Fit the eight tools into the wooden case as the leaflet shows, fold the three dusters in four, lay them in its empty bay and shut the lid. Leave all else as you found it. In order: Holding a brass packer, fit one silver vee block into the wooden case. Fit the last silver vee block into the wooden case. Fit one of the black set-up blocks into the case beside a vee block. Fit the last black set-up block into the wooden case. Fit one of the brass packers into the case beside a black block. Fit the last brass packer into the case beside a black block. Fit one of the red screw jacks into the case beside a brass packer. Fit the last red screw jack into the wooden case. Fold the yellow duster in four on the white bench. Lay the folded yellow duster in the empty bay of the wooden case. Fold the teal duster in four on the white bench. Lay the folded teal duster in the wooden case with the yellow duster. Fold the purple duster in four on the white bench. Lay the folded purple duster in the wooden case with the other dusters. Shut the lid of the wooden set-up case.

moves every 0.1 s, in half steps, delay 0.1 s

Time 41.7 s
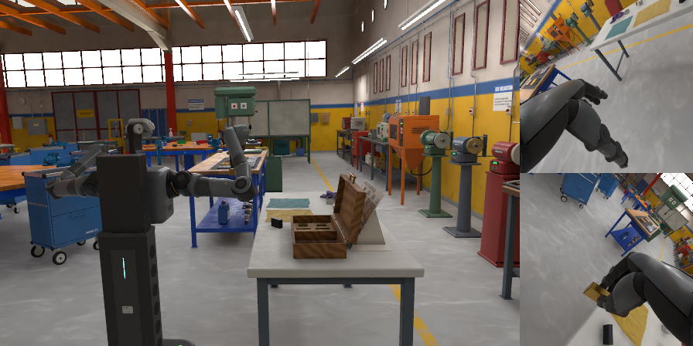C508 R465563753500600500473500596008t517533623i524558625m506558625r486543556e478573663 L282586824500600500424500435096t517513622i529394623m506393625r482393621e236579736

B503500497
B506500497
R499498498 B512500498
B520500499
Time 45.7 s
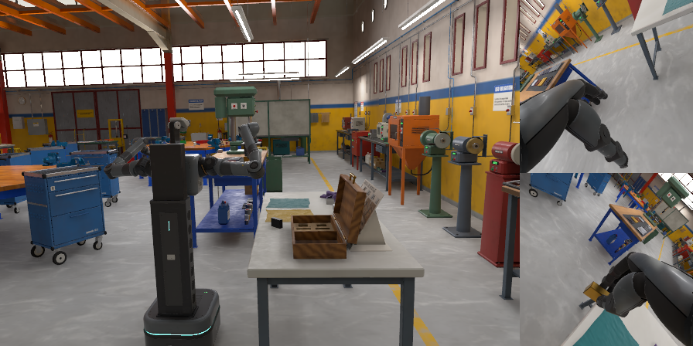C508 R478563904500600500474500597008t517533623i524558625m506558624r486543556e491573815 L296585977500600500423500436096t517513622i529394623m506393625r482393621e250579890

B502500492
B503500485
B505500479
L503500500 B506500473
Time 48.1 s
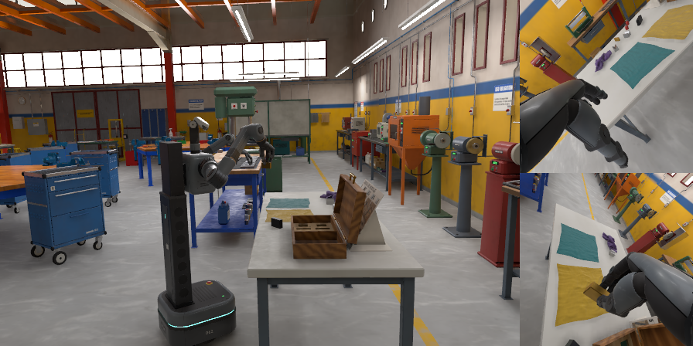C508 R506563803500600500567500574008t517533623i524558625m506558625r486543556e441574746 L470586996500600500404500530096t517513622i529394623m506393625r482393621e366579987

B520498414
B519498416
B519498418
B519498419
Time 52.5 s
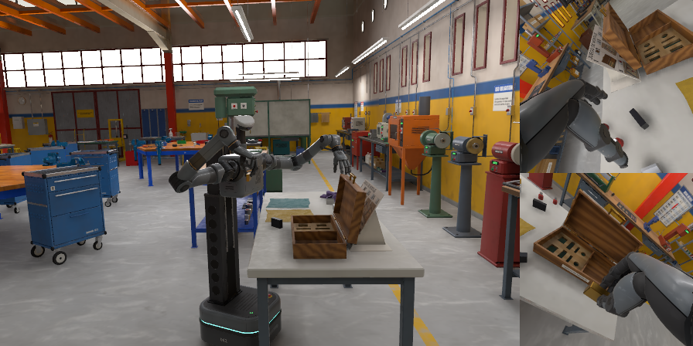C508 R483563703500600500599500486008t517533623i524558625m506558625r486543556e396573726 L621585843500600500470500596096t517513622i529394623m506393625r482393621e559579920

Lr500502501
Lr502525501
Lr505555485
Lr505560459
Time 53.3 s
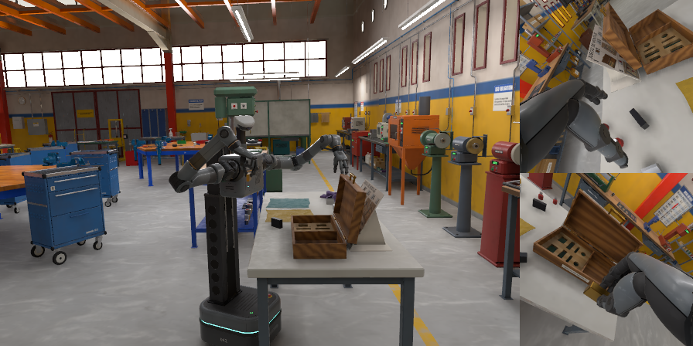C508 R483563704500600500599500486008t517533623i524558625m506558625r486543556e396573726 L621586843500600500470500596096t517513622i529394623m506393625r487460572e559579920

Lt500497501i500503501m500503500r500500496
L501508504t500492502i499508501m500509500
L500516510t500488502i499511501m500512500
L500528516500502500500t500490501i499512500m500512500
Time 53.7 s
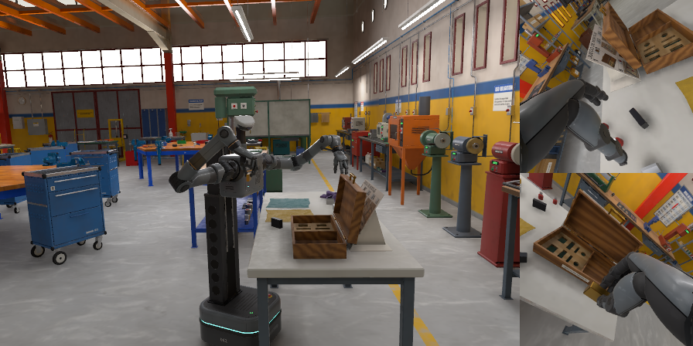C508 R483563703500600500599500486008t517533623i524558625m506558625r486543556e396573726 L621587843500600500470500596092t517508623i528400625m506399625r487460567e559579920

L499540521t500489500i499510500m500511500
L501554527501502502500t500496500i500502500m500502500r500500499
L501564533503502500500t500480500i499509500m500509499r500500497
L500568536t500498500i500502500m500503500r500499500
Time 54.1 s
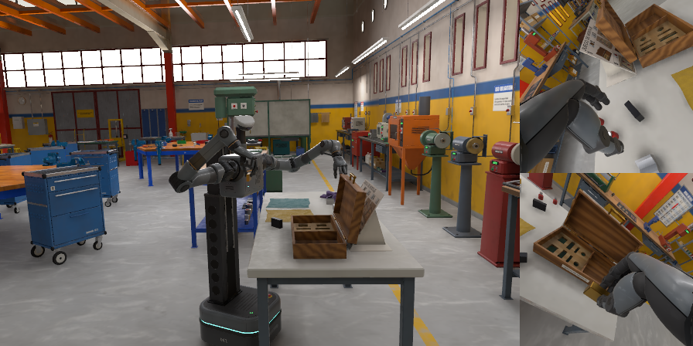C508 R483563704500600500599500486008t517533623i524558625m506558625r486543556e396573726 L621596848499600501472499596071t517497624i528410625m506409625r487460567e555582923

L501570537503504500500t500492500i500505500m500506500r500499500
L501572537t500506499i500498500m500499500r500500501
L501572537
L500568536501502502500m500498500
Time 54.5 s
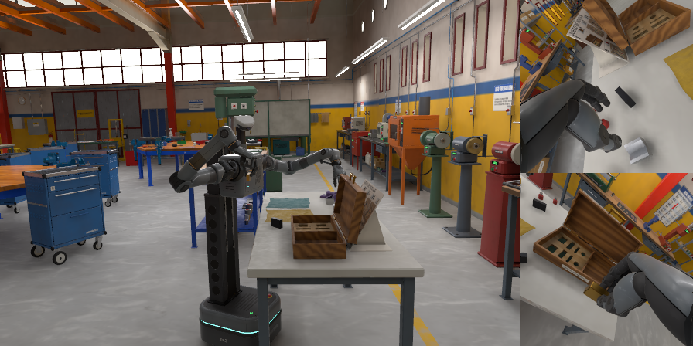C508 R483563704500600500599500486008t517533623i524558625m506558625r486543556e396573726 L622612856499600502474498596060t517491624i527414625m506414624r487460566e549588927

L499564534503504500500
L500554528
L500544523
L502530516500502500500
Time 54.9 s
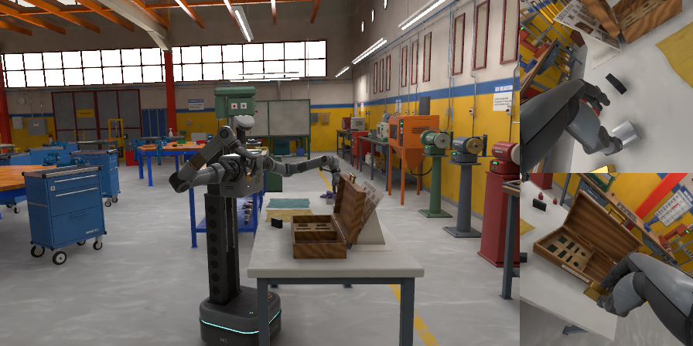C508 R483563704500600500599500486008t517533623i524558625m506558625r486543556e396573726 L622625863499600503475497597065t517494623i527413625m506413624r487460566e544592930

L500520510
hold
hold
hold
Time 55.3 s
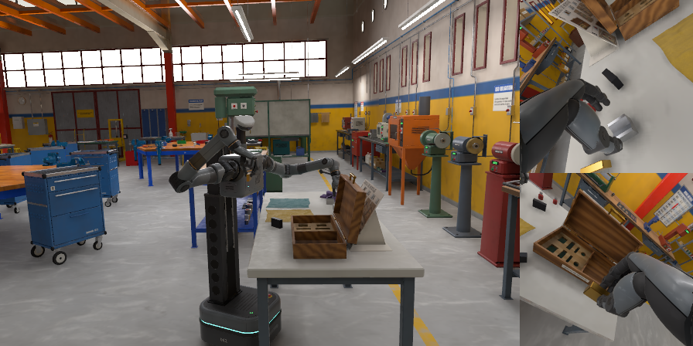C508 R483563704500600500599500486008t517533623i524558625m506558625r486543556e396573726 L622628864499600503476497597065t517494623i527413625m506413624r487460566e543594930

hold
L501504502t500496500i500503500m500503500
L501510502t500495500i500504500m500505500
L500518500i500504500
L500524500t500489500i500504500m500504500r500500499
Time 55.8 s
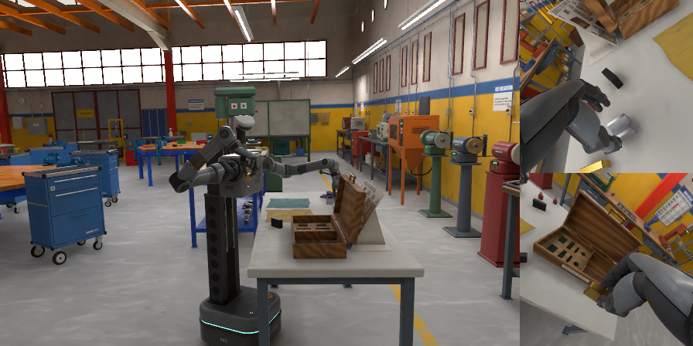C508 R483563704500600500599500486008t517533623i524558625m506558625r486543556e396573726 L622630864499600503476497597058t517490623i527416625m506416624r487460566e543594930

L502530499t500499500i500501500m500501500r500500501
L503534500
L503534500r500500501
L500532500
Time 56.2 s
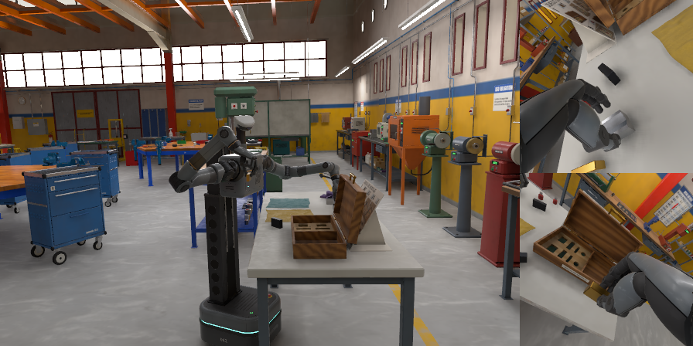C508 R483563704500600500599500486008t517533623i524558625m506558625r486543556e396573726 L622637864499600503476497597054t517488623i527417625m506418624r487460567e542597929

L498526501
L498520501
L500514500
L500508500
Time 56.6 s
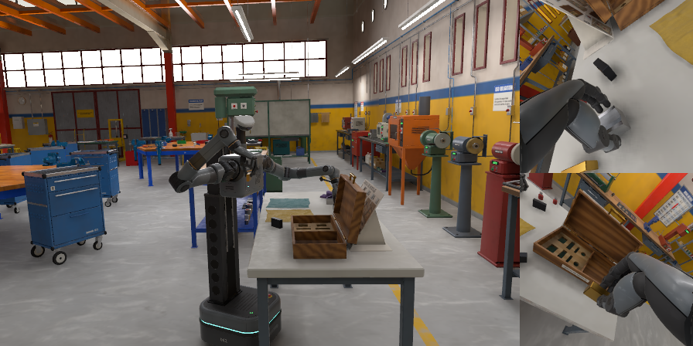C508 R483563704500600500599500486008t517533623i524558625m506558625r486543556e396573726 L622642864499600503476497597055t517489623i527417625m506418624r487460567e542598929

L500504500
hold
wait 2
Lt500495500i500505500m500505500
hold
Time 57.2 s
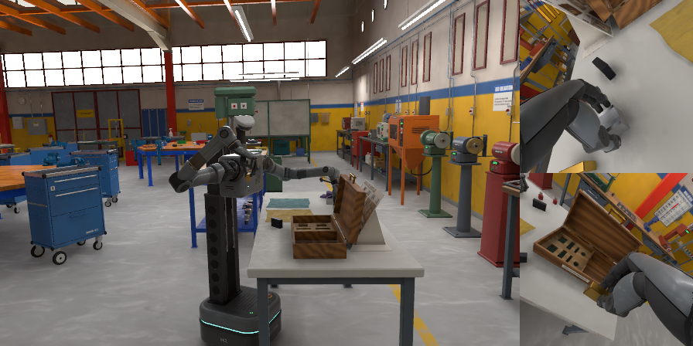C508 R483563704500600500599500486008t517533623i524558625m506558625r486543556e396573726 L622642864499600503476497597055t517489623i527417625m506418624r487460567e542599929

Lt500495500i500505500m500505500
Lt500496500i500505500m500505500
Lt500496500i500505500m500505500
Li499506500m500505500
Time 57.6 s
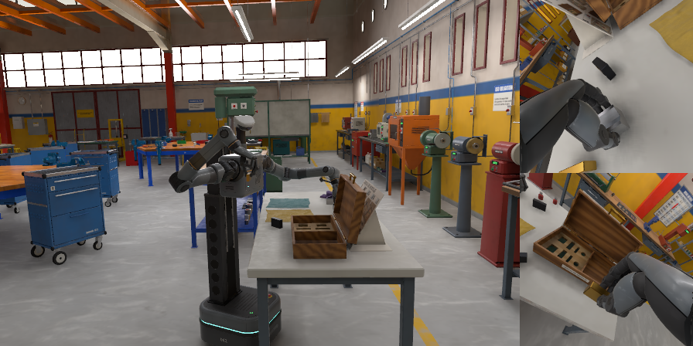C508 R483563704500600500599500486008t517533623i524558625m506558625r486543556e396573726 L622642864499600503476497597042t517483623i526424625m506425624r487460567e542599929

Lt500496500i499506500m500505500
Lt500501500i500503500m500499500
L500500500501500502500t501489498i500505498m500505498r500500498
Lt502477494i499511497m500510496r500500497
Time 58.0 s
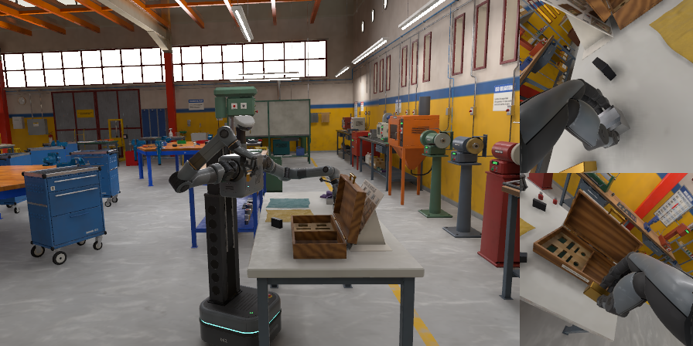C508 R483563703500600500599500486008t517533623i524558625m506558625r486543556e396573726 L622642864499600503476497597038t517482624i526428625m506427625r487460567e542599929

Lt503467490i499515496m500515495r500500497
Li499515496r500500497
Li499517496m500516495r500500497
Lr500500497
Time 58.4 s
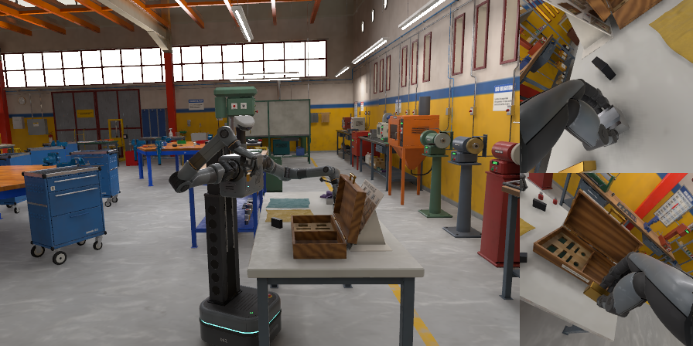C508 R483563704500600500599500486008t517533623i524558625m506558625r486543556e396573726 L622643864499600503476496597034t517479623i526429624m506428624r487460563e542599929

Lt503469490r500500497
Lm500515495r500500497
hold
L501496502r500499498
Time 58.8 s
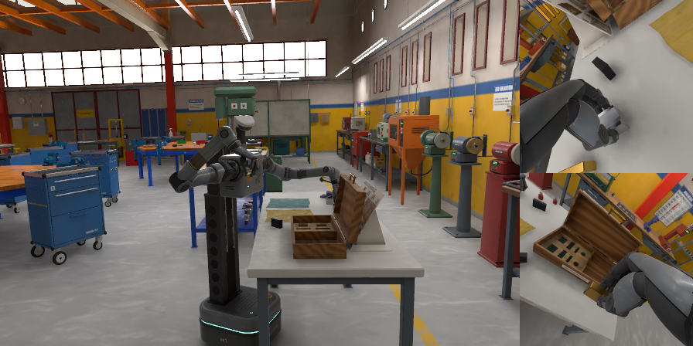C508 R483563704500600500599500486008t517533623i524558625m506558625r486543556e396573726 L622642864499600503476496597034t517479623i526429625m506429624r487460559e542599929

L501490502
L500480500
L499466498r500499499
L497454500
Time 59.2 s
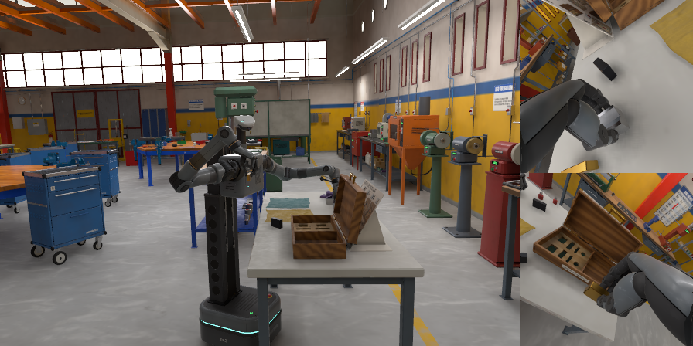C508 R484563704500600500599500486008t517533623i524558625m506558625r486543556e396573726 L622640864498600503476496597034t516479623i526429625m506428624r487459558e542598929

L498440501
L499436498r500499499e508472507
L497438492e509472505
L492444486500502500500
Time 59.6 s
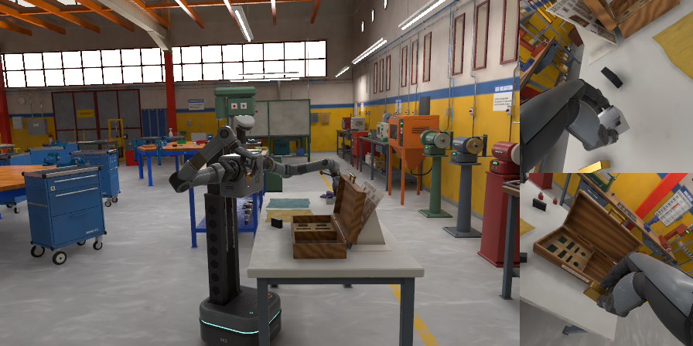C508 R483563704500600500599500486008t517533623i524558625m506558625r486543556e396573726 L622629864499600503476496597034t516479623i526429625m506428624r486458557e543594930

L484452474500504500500
L478462459500504500500
L471474444500506500500
L465484433500508500500
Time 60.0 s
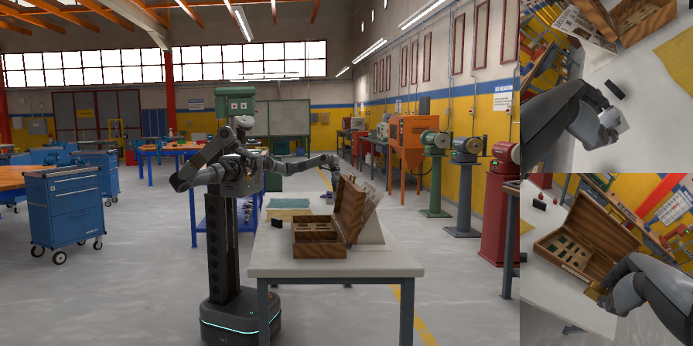C508 R483563704500600500599500486008t517533623i524558625m506558625r486543556e396574726 L619620857499600504479496598034t516479623i526429625m506428624r486457557e545591929

L460488424499508498500
L459490423499508498500
L458490421500510500500
L458490421500510500500
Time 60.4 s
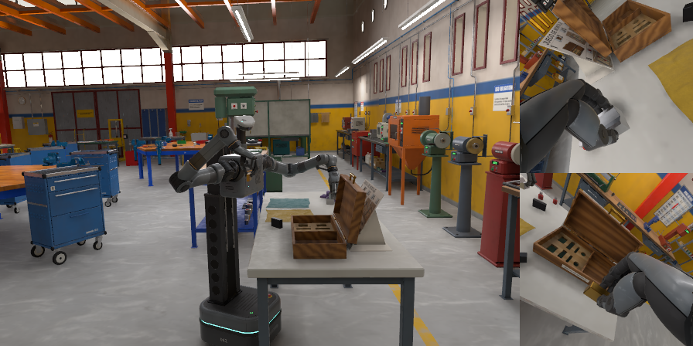C508 R483563704500600500599500486008t517533623i524558625m506558625r486543556e396574726 L610618841500600504485496599034t516479623i526429625m506428624r486457557e549592926

L458492421498510501500
L458492421498508501500
L458490421499508498500
L458490421499508498500
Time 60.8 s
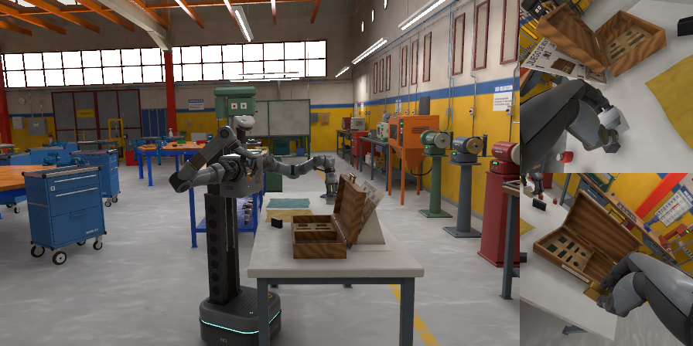C508 R483563704500600500599500486008t517533623i524558625m506558625r486543556e396574726 L601617824499600504492496600034t516479623i526429625m506428624r486457557e555594919

L459490423498508501500
L460492422498510501500
L460492422499510498500
L463492425499508498500t505469490
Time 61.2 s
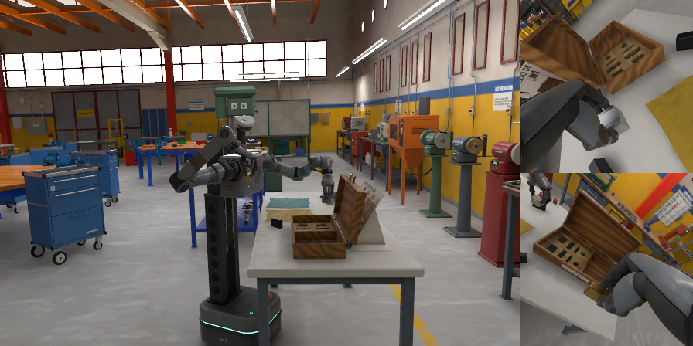C508 R483563704500600500599500486008t517533623i524558625m506558625r486543556e396573726 L593616807500600504499496600034t516479623i526429625m506428624r486457557e561596908

L467492427500506500500
L471494428500504500500
L475496430497504500500
L480498434
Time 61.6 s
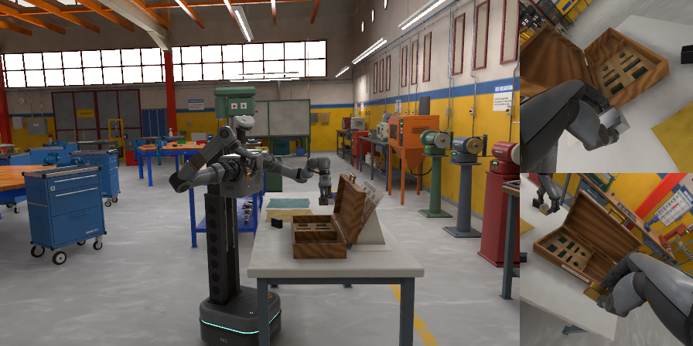C508 R483563703500600500599500486008t517533623i524558625m506558625r486543556e396574726 L586616791500600504503496600034t518479623i526429625m506429624r486457557e567598895

L485500436
L485500436500502500500
L485498436
L486498437499502498500
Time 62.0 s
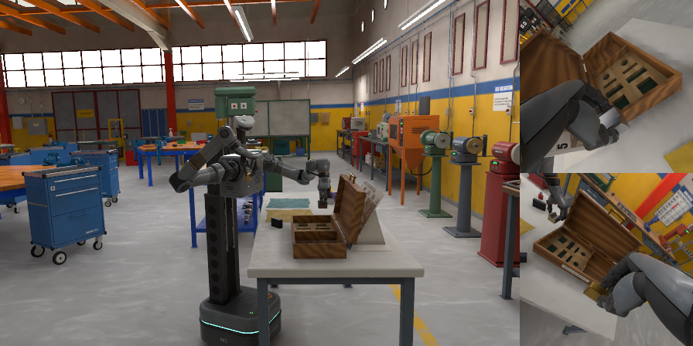C508 R483563704500600500599500486008t517533623i524558625m506558625r486543556e396574726 L583616776500600504505496600034t518479623i526429625m506429624r486457557e569598883

L484500438
L487502442
L486504447500502500500
L489508457
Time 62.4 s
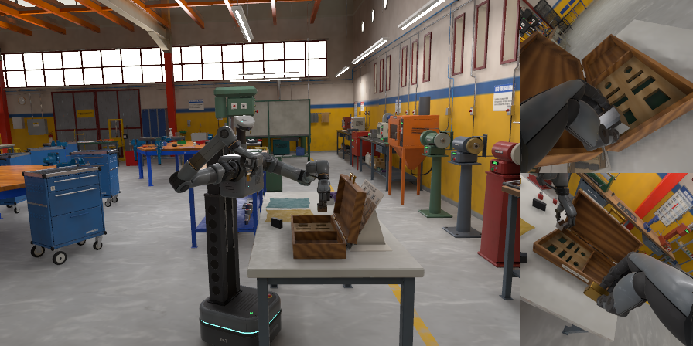C508 R483563703500600500599500486008t517533623i524558625m506558625r486543556e396574726 L580618763500600504505496600034t518479623i526429625m506429624r486457557e570597870

L491514469t502469490
L496516483497500500500
L498514491
L499512498
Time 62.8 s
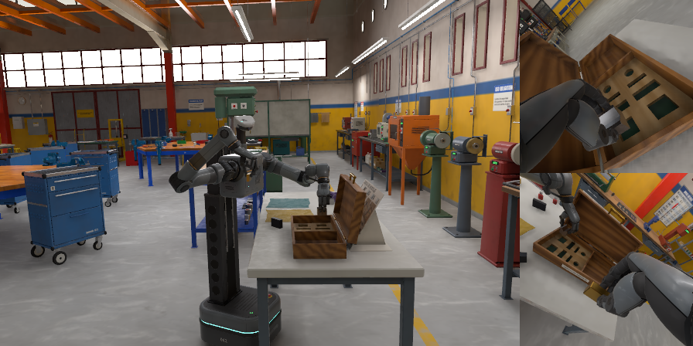C508 R483563703500600500599500486008t517533623i524558625m506558625r486543556e396574726 L578621757500600504506496600034t517479623i526429625m506428624r486457557e569598864

L498508501
L498504501
hold
hold
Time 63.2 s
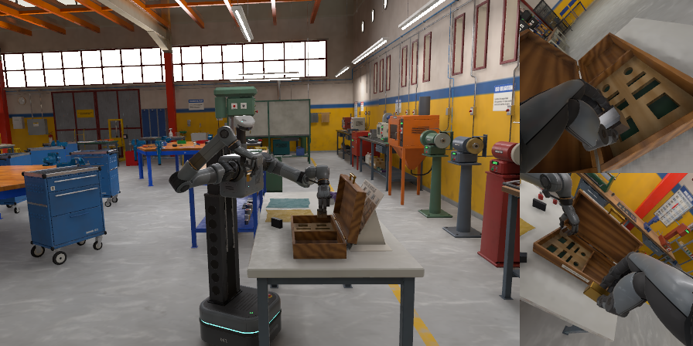C508 R483563703500600500599500486008t517533623i524558625m506558625r486543556e396574726 L578624757500600503506497600034t517479623i526429625m506428624r486457557e569599864

hold
hold
hold
L500494503
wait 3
L498498501
L497502500
L497506500
L497512500500500497500
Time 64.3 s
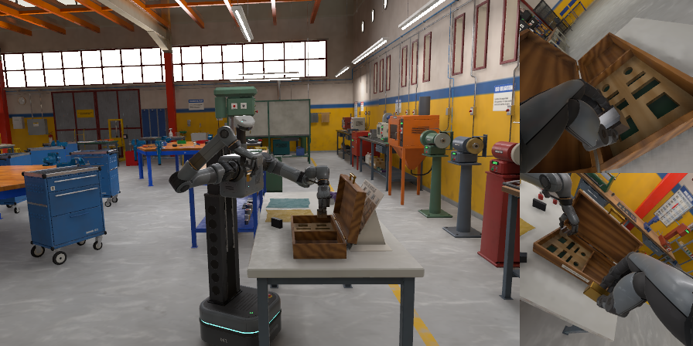C508 R483563703500600500599500486008t517533623i524558625m506558625r486543556e396574726 L578624757500600503506497600034t517479623i526429625m506428624r486457557e569599864

L497518500
L496520501499500498500
L497522500
L497522500499498498500
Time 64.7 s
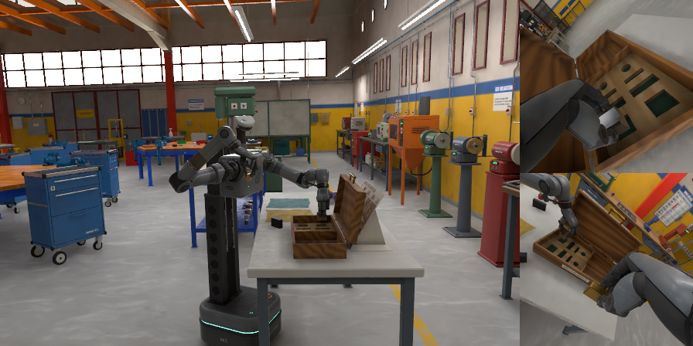C508 R483563703500600500599500486008t517533623i524558625m506558625r486543556e396574726 L578628756501600503506497600034t517479623i526429625m506428624r486457557e568601865

L496520498
L497514500
L500508500499500498500
L500504500
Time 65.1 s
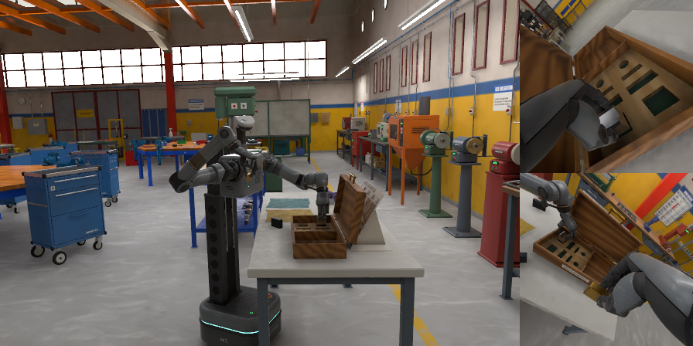C508 R483563703500600500599500486008t517533623i524558625m506558625r486543556e396574726 L577634756502600503505497600034t517479623i526429625m506428624r486457557e567604865

L498500501
hold
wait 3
L500498500
L500504500
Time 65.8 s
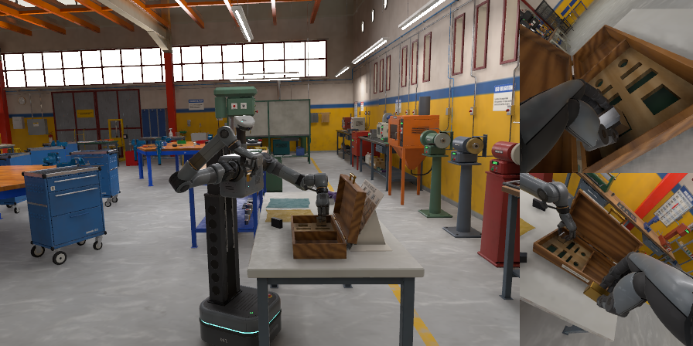C508 R483563703500600500599500486008t517533623i524558625m506558625r486543556e396574726 L577635756502600502505498600034t517479623i526429625m506428624r486457557e567604866

L500506500
L500508503
L500508503500500500500
L498508501t504469490
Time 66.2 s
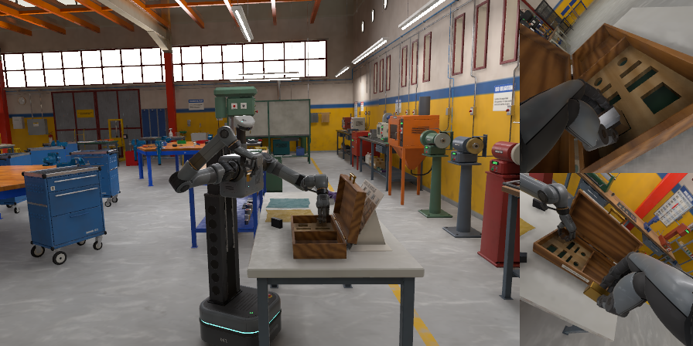C508 R483563703500600500599500486008t517533623i524558625m506558625r486543556e396574726 L578636756502600502505497600034t517479623i526429625m506428624r486457557e566605866

L500506500
L498504501
L498502501
hold
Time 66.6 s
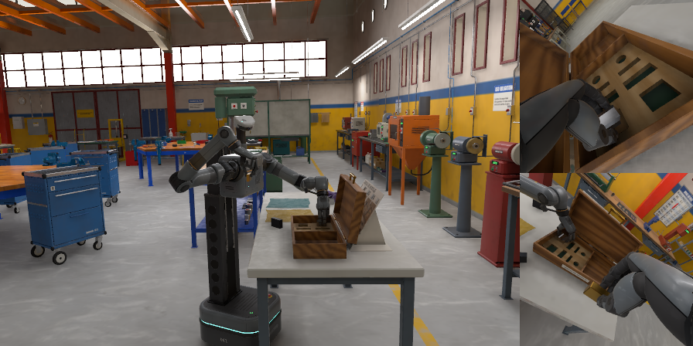C508 R483563703500600500599500486008t517533623i524558625m506558625r486543556e396574726 L578639756502600503505497600034t517479623i526429625m506428624r486457557e566605866

hold
hold
L498500501t502484497i499509498m500508498
Lt500499500i500501500m500501500
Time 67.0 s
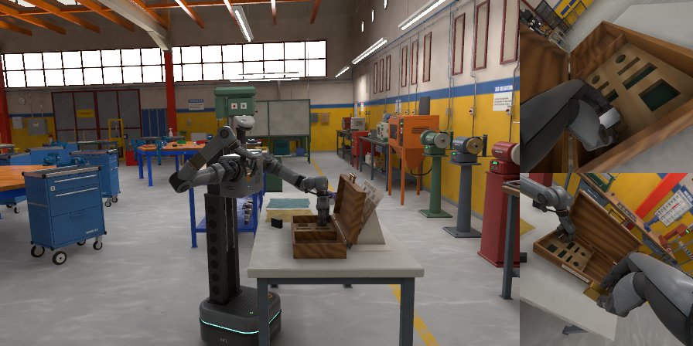C508 R483563703500600500599500486008t517533623i524558625m506558625r486543556e396574726 L578639756502600502505497600034t517479623i526429625m506428624r486457557e566606866

Lt500501500i500499500m500499500
Lt500501500i500498500m500498500
Lt500501500i500498500m500498500
Lt500502500i500497500m500497500
Lt500503500i500497500m500497500
Lm500498500
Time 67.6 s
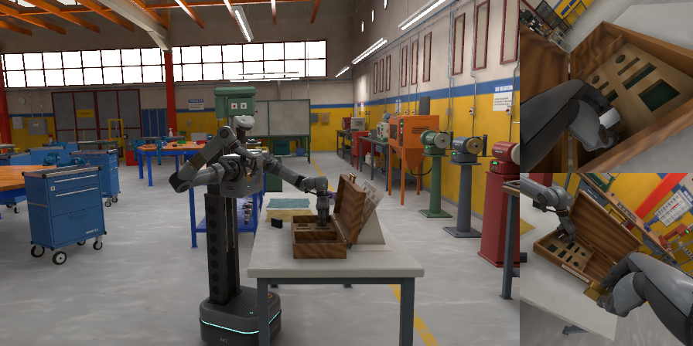C508 R483563704500600500599500486008t517533623i524558625m506558625r486543556e396574726 L577639756502600502505497600041t517483623i526425625m506425625r486457557e566606866

Lt500501500r500502504
Lr500501505
Lt500499500r500501505
Lr500501506
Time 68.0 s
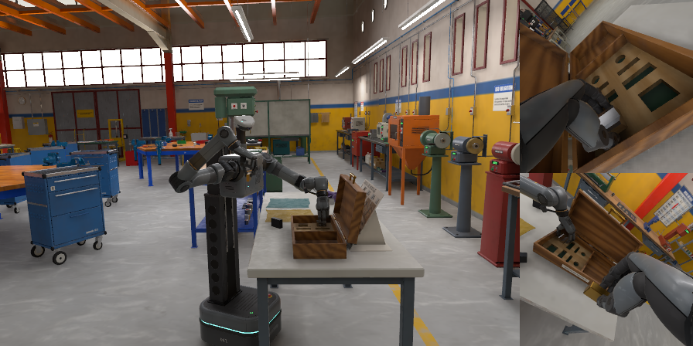C508 R483563703500600500599500486008t517533623i524558625m506558625r486543556e396574726 L577639756502600502505497600044t516484623i526424625m506423625r487459560e566606866

Lr500501505
hold
Lr500500502
L500498500
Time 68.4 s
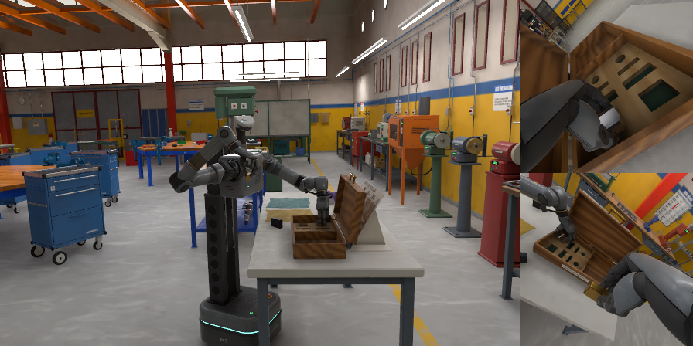C508 R483563703500600500599500486008t517533623i524558625m506558625r486543556e396574726 L577639756502600503505497600044t517484623i526424625m506423625r487460566e566606866

L500494500
L500490500
L501484502
L501478502
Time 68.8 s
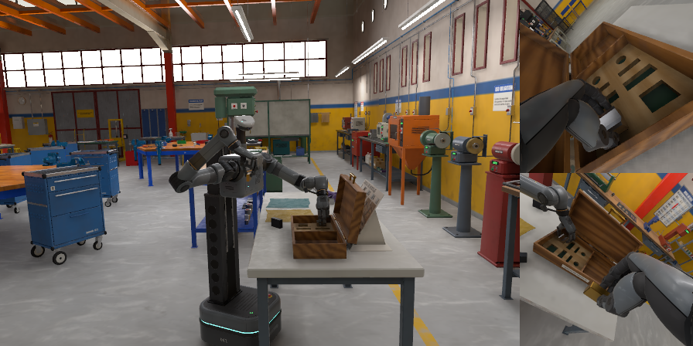C508 R483563703500600500599500486008t517533623i524558625m506558625r486543556e396574726 L577638756502600503505497600044t517484623i526424625m506423625r487460567e566605866

L500468500
L500458500
L500448503
L501444507
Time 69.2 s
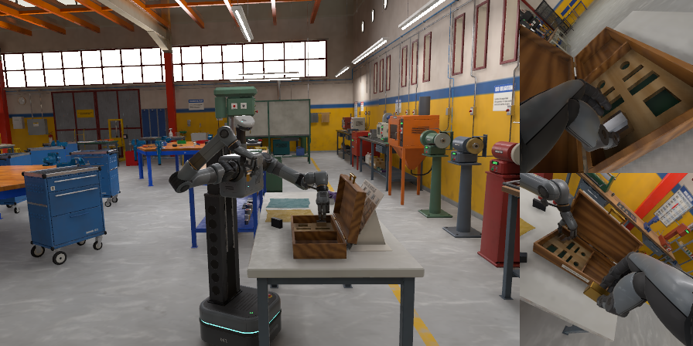C508 R483563703500600500599500486008t517533623i524558625m506558625r486543556e396574726 L578630756502600502505497600044t517484623i526424625m506423625r487460567e567603865

L504442517
L506448533t500505500i501494500m500495500
L510458548t500509500i501491500m500491500
L511472562
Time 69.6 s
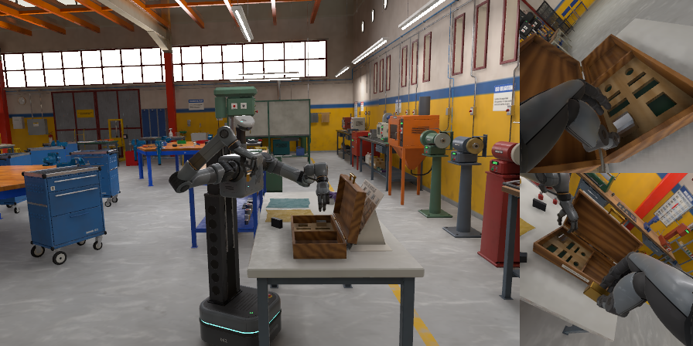C508 R483563703500600500599500486008t517533623i524558625m506558625r486543556e396574726 L579619761502600502505498600049t517486624i527421625m506421625r487460567e569599867

L514484576
L518492583i500498500
L519496587
L520498589
